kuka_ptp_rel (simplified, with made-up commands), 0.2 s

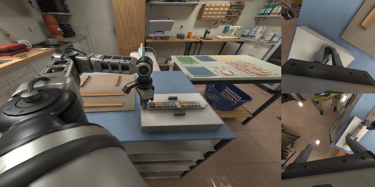R joints 158 17 -106 85 -26 104 -113, 279 -42 443, 0 0 -100, 0 100 0, 110. L joints 85 78 -87 128 88 -89 27, 332 305 78, 0 0 -100, 38 93 0, 24. Torso joints 454. Base. Head 48 39. Camera 97 64 429, 52 58 -63, 74 -67 0

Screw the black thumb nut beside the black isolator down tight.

L: PTP_REL {A1 -0.92, A2 0.07, A3 1.21, A4 -0.30, A5 -0.03, A6 -0.24, A7 -26.20}
L: GRIP(20.1)
